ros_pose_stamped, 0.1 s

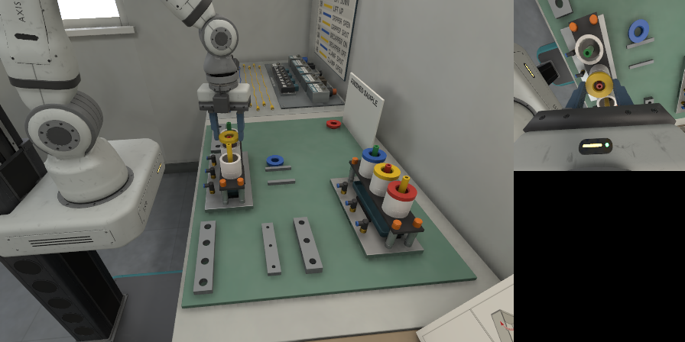R 379 65 972, 0 0 -100, 98 -18 0, 49. Base. Camera 416 -538 1302, 4 80 -59, 100 -7 -3
pose: {position: {x: 0.3794, y: 0.0649, z: 0.9721}, orientation: {x: 0.770, y: 0.639, z: 0.000, w: 0.001}}
gripper: {position: 0.0491}
base: {forward: 0.0000, left: 0.0000, turn_left: 0.000}

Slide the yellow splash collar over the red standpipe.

pose: {position: {x: 0.3792, y: 0.0629, z: 0.9663}, orientation: {x: 0.770, y: 0.638, z: 0.000, w: 0.001}}
gripper: {position: 0.0432}
base: {forward: 0.0001, left: 0.0000, turn_left: 0.000}
